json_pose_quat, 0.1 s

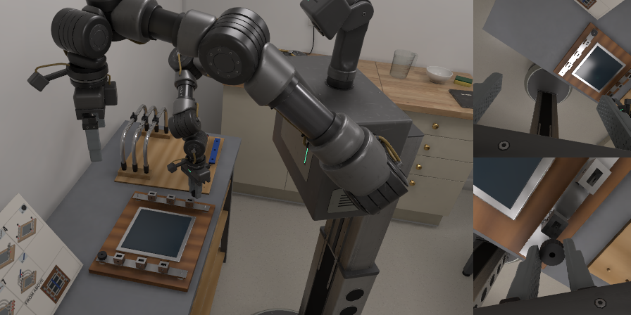R 346 -297 90, 0 0 -100, 46 -89 0, 27. L 595 98 593, 0 0 -100, 0 -100 0, 110. Base. Camera 502 821 1054, -21 -79 -58, -98 21 7
{"right": {"position": [0.346, -0.297, 0.090], "rotation": [0.000, 0.971, 0.238, -0.001], "gripper": 0.027}, "left": {"position": [0.595, 0.098, 0.593], "rotation": [0.000, -1.000, 0.000, 0.001], "gripper": 0.110}, "base": [0.000, 0.000, 0.000]}

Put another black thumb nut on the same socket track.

{"right": {"position": [0.359, -0.244, 0.095], "rotation": [0.000, 0.906, 0.423, -0.001], "gripper": 0.000}, "left": {"position": [0.594, 0.098, 0.594], "rotation": [0.000, -1.000, 0.000, 0.000]}}
